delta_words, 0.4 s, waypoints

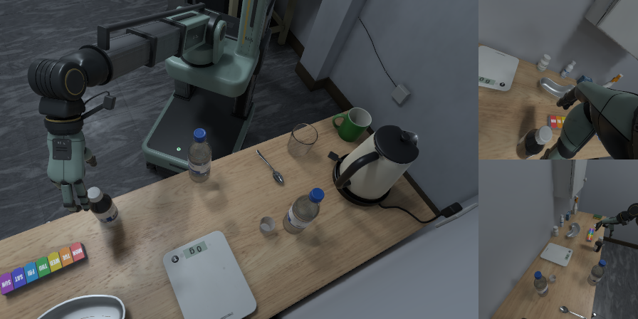R -260 651 300, 0 100 0, 2 0 -100, 92, tips 15 -6 124, 23 99 126, 6 102 125, -10 40 66. Camera 840, 10 86 51, 99 -12 0

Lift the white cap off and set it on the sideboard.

R down 12 cw 15 close 29t500519500i501490499m500482500r500500500
